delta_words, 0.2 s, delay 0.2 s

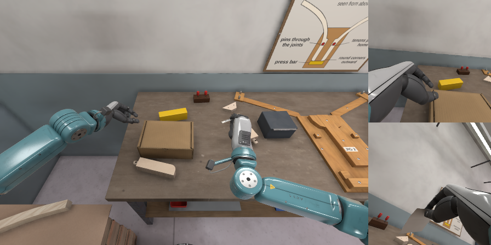R 167 406 375, 3 50 87, 22 -85 48, 0, tips 12 45 123, 17 53 125, 7 45 63. L -186 437 417, 68 70 24, 33 0 -95, 6, tips 15 -32 125, 16 -62 125, 6 -43 74. Base. Head 0 48. Camera 1383, 0 74 67, 100 0 0

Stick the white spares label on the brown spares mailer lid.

R left 80 down 2 away 3 tipaway 0t507505499i501493497m500500500 L right 0 tipaway 0 open 1t500500500i500500501m500500500 B500500500
